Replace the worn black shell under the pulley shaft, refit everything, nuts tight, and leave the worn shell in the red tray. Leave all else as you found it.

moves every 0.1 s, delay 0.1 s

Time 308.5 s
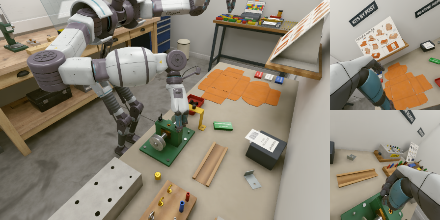C538 R516631390500600500504500400005t516543653i531560651m513577657e400573396 L573547539500600499409501541119t522514652i530370654m506370654e556561643

Ri500504501m499500499
Rt501498500i501506501m499501499
Rt503494500i501514502m499504499
Rt505490500i502520503m499506498
Rt504489501i501525503m498508498
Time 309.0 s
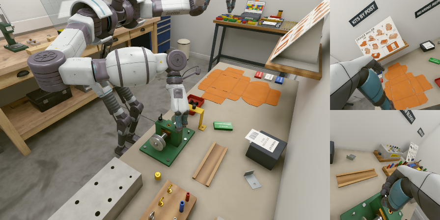C538 R516631390500600500504500400012t517540653i532565651m512580656e401573396 L573547539500600499409501541119t522514652i530370654m506370654e556561643

Rt502490501i501519502m497509499
Rt500495500i501509501m498505500
Rt500498500i501501500m499501500
hold
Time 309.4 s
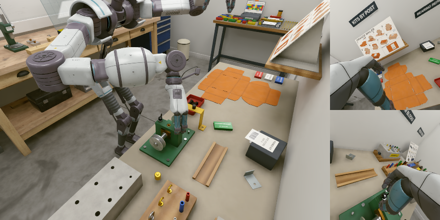C538 R515631390500600500504500400041t521528653i533590655m509589654e400573396 L572547539500600499409501541119t522514652i530370654m506370654e556561643

hold
hold
R500492500
R500483500
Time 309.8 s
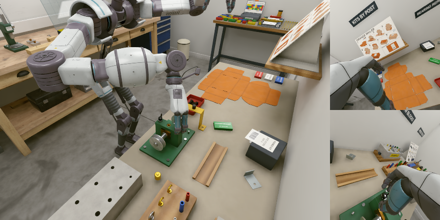C538 R515631390500600500504500400040t521528653i534588654m509588654e400573396 L572547539500600499409501541119t522514652i530370654m506370654e556561643

R498476501500497500500
R495477503500493500500
R492483505500487500500
R488492507500481500500
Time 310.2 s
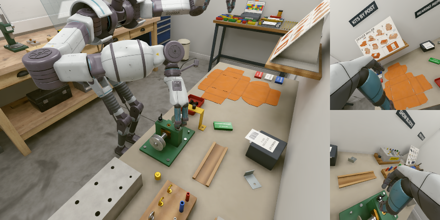C538 R514621391500600500511500401040t521528653i534588654m509588654e398571395 L573547539500600499409501541119t522514652i530370654m506370654e556561643

R485497508500475500500
R483499510500472500500
R482500511501470500500
R481500511501469499500
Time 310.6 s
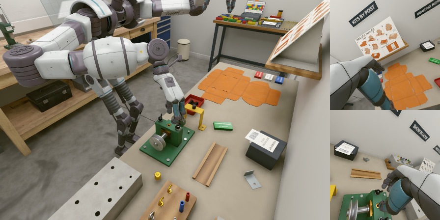C538 R508620395499600499546500411040t521528653i534588654m509588654e384568396 L572547539500600499409501541119t522514652i530370654m506370654e556561643

R481500511501470499500
R482500511501471499500
R484500509501473499500
R486500508501476500500
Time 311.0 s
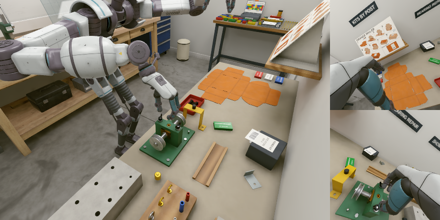C538 R501620399500600499576500435040t521528653i534588654m509588654e366565399 L572547539500600499409501541119t522514652i530370654m506370654e556561643

R489500507501481500500
R492500505501485500500
R494501503501489500500
R496501502501493500500
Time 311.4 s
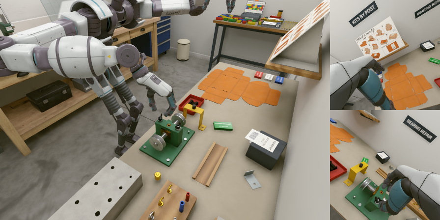C538 R495620402500600499592500462040t521528653i534588654m509588654e357562402 L572547539500600499409501541119t522514652i530370654m506370654e556561643

hold
hold
hold
R501508502
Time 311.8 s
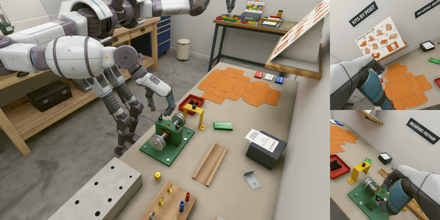C538 R495620402500600500594500466040t521528653i534588654m509588654e355562403 L572547539500600499409501541119t522514652i530370654m506370654e556561643

R501516503
R501520503500499500500
R501518501
R500515501
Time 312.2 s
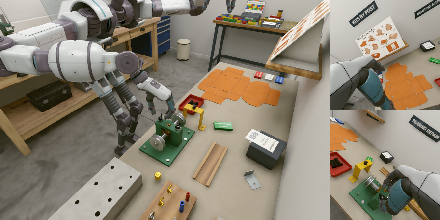C538 R495626404500600500594500466040t521528653i534588654m509588654e356563402 L572547539500600499409501541119t522514652i530370654m506370654e556561643

R499513500t500503500i500499500m500499500
R500508500t500506500i500496500m500495500
hold
Rt500505500i500496500m500495500
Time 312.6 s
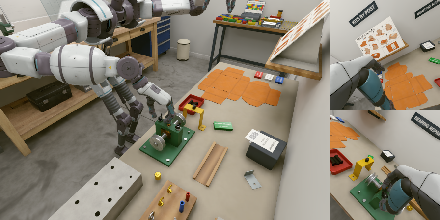C538 R495631404500600500594500467034t521531653i534586654m509586654e356563402 L572547539500600499409501541119t522514652i530370654m506370654e556561643

Rt500504500i500496500m500495500
Rt500504500i500496500
Rt500504500i500496500m500495500
Rt500504500i500496500m500495500
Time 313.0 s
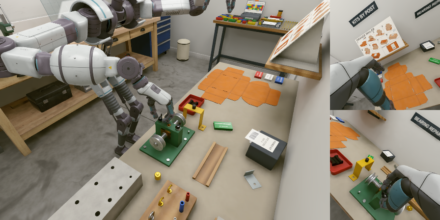C538 R495631404500600500594500467024t521536653i534581654m509580654e356563402 L572547539500600499409501541119t522514652i530370654m506370654e556561643

Rt500504500i500496500
Rt500504500i500496500m500495500
Rt500505500i500495500m500495500
Rt500500499i500495500m500495500
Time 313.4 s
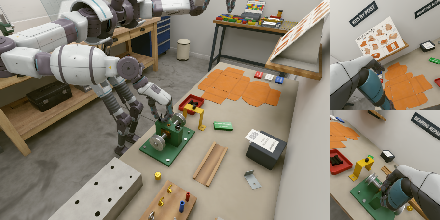C538 R495631404500600500594500466015t521540654i534577654m509575654e356563402 L572547539500600499409501541119t522514652i530370654m506370654e556561643

Rt500499500i500495500m501500500
Ri500495500m500501499
Ri500495500
Ri500495500
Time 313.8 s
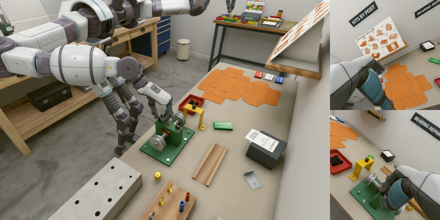C538 R495631403500600500594500466012t521540654i534571655m509574654e356563402 L573547539500600499409501541119t522514652i530370654m506370654e556561643

Ri500495500
Rt501509498i499497499m500497499
Rt502523492i497491495m499491496
Rt504535485i496484492m499485493
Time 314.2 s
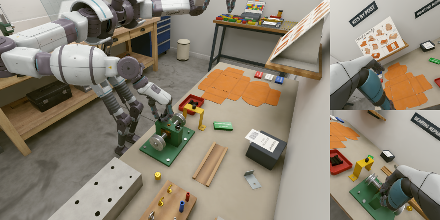C538 R495631403500600500594500466009t522541653i534568655m509574654e356563402 L573547539500600499409501541119t522514652i530370654m506370654e556561643

Rt504536484i496482492m499484493
R500499500m499484492
hold
Rt502534485
hold
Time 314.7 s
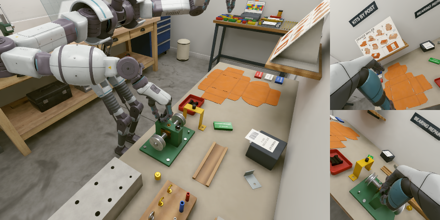C538 R495631404500600500594500466005t523544652i534568654m508573654e356563402 L572547539500600499409501541119t522514652i530370654m506370654e556561643

R500499500500501500500
R501499500500508500500
R501499500500516500500
R501499500500526500500
R502500500501533500500
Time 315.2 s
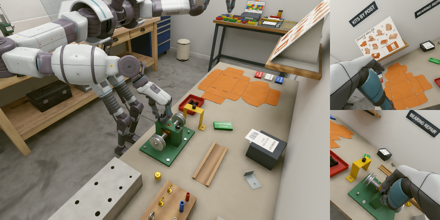C538 R495631404500600500589500455005t521544652i534566654m508573654e357564402 L572547539500600499409501541119t522514652i530370654m506370654e556561643

R502500499500536500500i496486493m500483491e525506491
R502499498500536501500
R501499498500536501500t508534485i497490495m499480490
R500500498500535501500i498493497
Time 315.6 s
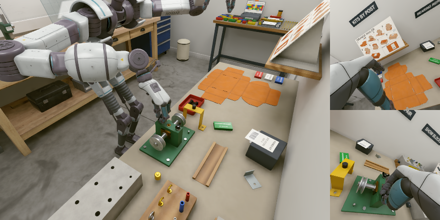C538 R496631404501600500563499422003t518545652i533562652m509575654e367566399 L572547540500600499409501541119t522514652i530370654m506370654e556561643

R500500498500528501500
R499500498500519501500t506526490i499496498m497483492
R499500499499510501500t503509498i500499500m499494498
R498500499t501500500i501501500m500499500
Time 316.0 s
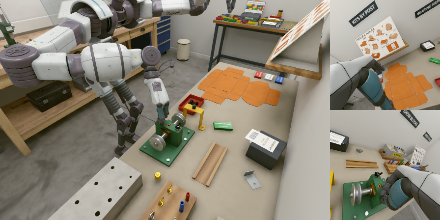C538 R496631403501600500521500402003t518545652i531559651m511576654e378570397 L573547539500600499409501541119t522514652i530370654m506370654e556561643

R498500499500501501500t501499500i500501500m501500500
Ri500502500
Rt501500499i500502500m499500499
Rt501498499i500504500m499502499
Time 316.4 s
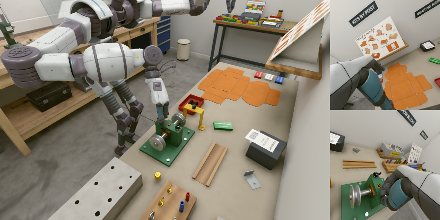C538 R496631403501600500518500402007t518542653i532561651m511578655e380570397 L573547539500600499409501541119t522514652i530370654m506370654e556561643

Rt502494500i501514502m499507499
Rt503489501i502523503m499511500
Rt502488501i502527502m498514499
Ri501519501m499508500
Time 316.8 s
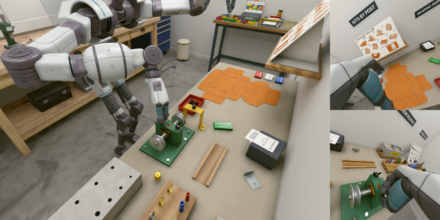C538 R496631403500600500518500402021t520537652i533573653m510584654e380570397 L573547539500600499409501541119t522514652i530370654m506370654e556561643

Ri500507501m499502500
Ri500500501m500497501
Ri500497501m500496501
Rt501499500
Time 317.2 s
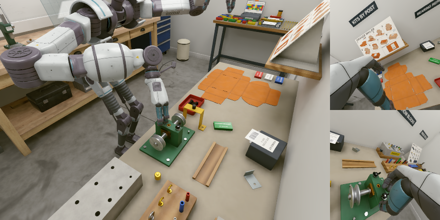C538 R496631403500600500518500402041t521528653i534590654m509591654e380570397 L572547539500600499409501541119t522514652i530370654m506370654e556561643

Rm500499500
hold
R500499500
R500492500
R500483500i500499500m500499500
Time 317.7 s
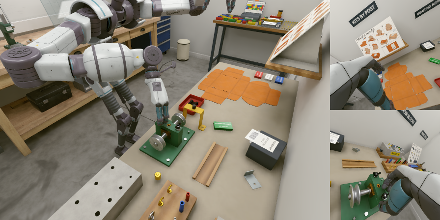C538 R496631403500600500518500402040t521527653i534588655m509588655e380570397 L572547539500600499409501541119t522514652i530370654m506370654e556561643

R500477498500498500500t500501500i500498499
R499476497500496500500t500505499i500496499m500497499
R499483493500492500500t500501501i500501500m500499500
R500493489500488500500t500502500i500499500m500498499
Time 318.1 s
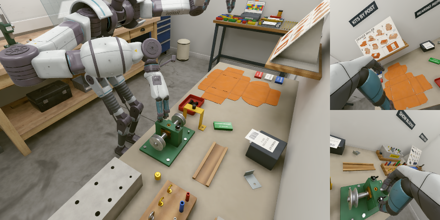C538 R496622402500600500521500402037t521529653i534586654m509587654e378568397 L573547539500600499409501541119t522514652i530370654m506370654e556561643

R500499485500483500500t500499501i500502501m500501501
R500500481500478500500t500499500m500501500
R499500477500474500500i500501500
R499501474500471499500
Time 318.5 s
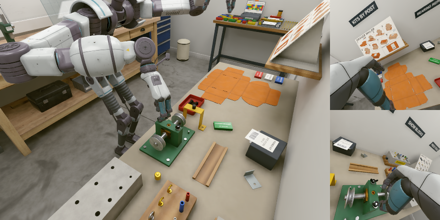C538 R496620398500600500539500408036t521530653i534586655m509587654e370566398 L573547539500600499409501541119t522514652i530370654m506370654e556561643

R499502473501470499500
R499504473501469499500
R500506473500469499500
R500507473500469499500
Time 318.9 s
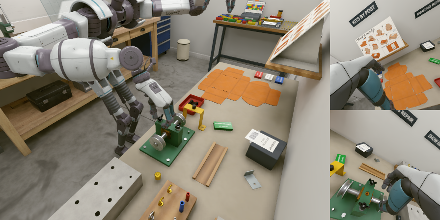C538 R496621386499600500578501437038t521529653i534587654m509587654e360563401 L572547539500600499409501541119t522514652i530370654m506370654e556561643

R500508473500470499500
R500507473500471499500
R500508474500471499500
R500508475501471499500
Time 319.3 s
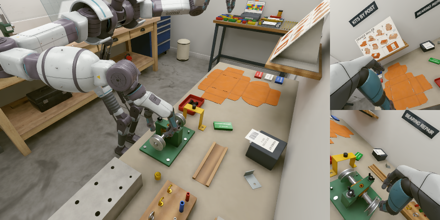C538 R496624375499600500597501476038t521529653i534587654m509587654e359563401 L572547539500600499409501541119t522514652i530370654m506370654e556561643

R500508474500470500500e522505493
R500509474500469500500e529505492
R501512474500469500500
R501518474500469501500
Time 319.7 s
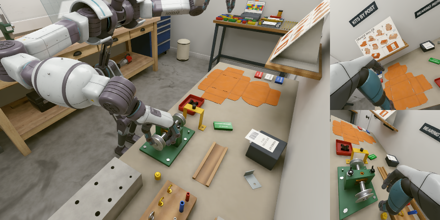C538 R496627364500600500598500520038t521529653i534587654m509587654e368566399 L572547539500600499409501541119t522514652i530370654m506370654e556561643

R501520475499470501500
R500522476499471501500
R500520478500474501500
R500517481500477501500
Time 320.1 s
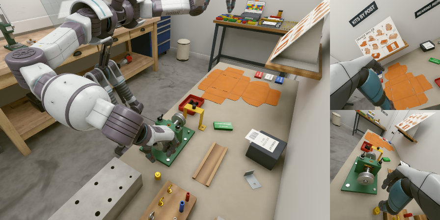C538 R496635353501600500580499560038t521528653i534587654m509587654e386572396 L572547539500600499409501541119t522514652i530370654m506370654e556561643

R500515485499481501500
R500512489499485501500
R500508492499490502500
R500505495499494502500
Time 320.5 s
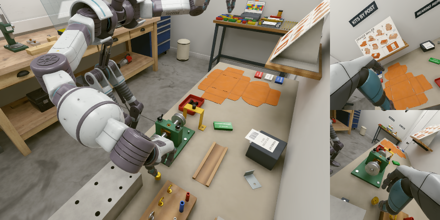C538 R497641347502600501562498579038t521529653i534587654m509587654e404576396 L573547539500600499409501541119t522514652i530370654m506370654e556561643

R499503497499497501500
hold
R499500500
Re500496499
